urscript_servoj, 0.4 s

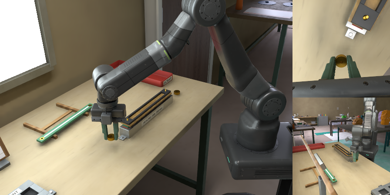R joints -15 42 77 0 61 -70, 603 79 51, 0 0 -100, -100 9 0, 25. Torso joints 410. Base. Camera 458 975 705, 2 -87 -49, -100 0 -3
servoj([-0.2646, 0.7372, 1.3371, -0.0030, 1.0679, -1.2147])
rq_move(197)
set_torso([0.410])
set_base([0.000, 0.000, 0.0000])

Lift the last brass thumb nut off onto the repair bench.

servoj([-0.2642, 0.7835, 1.3630, -0.0006, 0.9929, -0.9296])
rq_move(153)
set_base([0.000, 0.000, 0.0001])
